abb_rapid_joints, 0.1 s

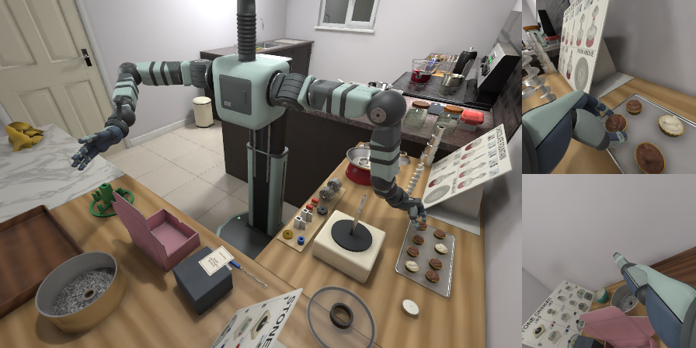R joints 91 60 74 115 -7 15 -3, 563 -84 317, 22 97 -11, 97 -23 -10, 24, tips 47 87 62, 22 119 83, 4 128 86, -15 121 82. L joints 130 73 -47 96 32 30 107, 18 716 35, 19 60 -78, 95 -32 -1, 19, tips 13 -16 104, 13 -60 105, 6 -36 60, -8 -34 53. Torso joints 775. Base. Camera 809 564 651, -68 -44 -58, -55 83 2
T_ROB_R: MoveAbsJ [90.6,59.9,73.7,114.8,-7.5,14.7,-3.2], vmax, fine, tool0;
T_ROB_R: g_MoveTo 23.9;
T_ROB_R: Set_thumb [47.1,87.3,62.2];
T_ROB_R: Set_index [21.9,119.1,83.4];
T_ROB_R: Set_middle [4.1,128.5,85.5];
T_ROB_R: Set_ring [-14.9,121.4,81.5];
T_ROB_L: MoveAbsJ [129.9,72.7,-46.6,96.0,31.8,30.2,107.1], vmax, fine, tool0;
T_ROB_L: g_MoveTo 19.2;
T_ROB_L: Set_thumb [12.8,-16.4,104.4];
T_ROB_L: Set_index [12.8,-60.1,105.4];
T_ROB_L: Set_middle [5.6,-36.4,59.5];
T_ROB_L: Set_ring [-8.3,-33.7,52.8];
Set_torso [775.3];
Set_base [0.0,0.0,0.0];

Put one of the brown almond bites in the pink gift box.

T_ROB_R: MoveAbsJ [90.1,59.8,73.5,114.6,-8.1,14.5,-3.6], vmax, fine, tool0;
T_ROB_R: g_MoveTo 24.0;
T_ROB_R: Set_thumb [47.1,87.3,62.1];
T_ROB_R: Set_index [22.3,121.1,80.6];
T_ROB_R: Set_middle [4.1,128.5,85.4];
T_ROB_R: Set_ring [-15.0,121.4,81.5];
T_ROB_L: MoveAbsJ [132.3,63.9,-53.1,102.6,28.4,28.5,109.6], vmax, fine, tool0;
T_ROB_L: g_MoveTo 4.7;
T_ROB_L: Set_thumb [13.0,-20.2,104.0];
T_ROB_L: Set_index [13.5,-55.6,105.0];
T_ROB_L: Set_middle [5.6,-36.4,58.0];
T_ROB_L: Set_ring [-8.4,-33.7,52.8];
Set_torso [778.8];
Set_base [0.2,-0.2,0.0];
